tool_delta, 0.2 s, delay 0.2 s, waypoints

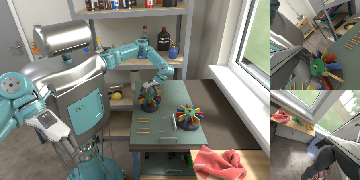R -224 403 340, 0 100 0, 81 0 -58, 96, tips 15 -12 123, 21 106 124, 4 106 125. L 59 635 959, 1 100 4, 100 -1 -6, 32, tips 15 -15 112, 15 -78 112, 7 -45 63. Base. Camera 1541, -3 52 85, 100 6 0

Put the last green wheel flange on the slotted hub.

R500501501 L500500500501500500502t500502503i499498502m500501501 B500500500
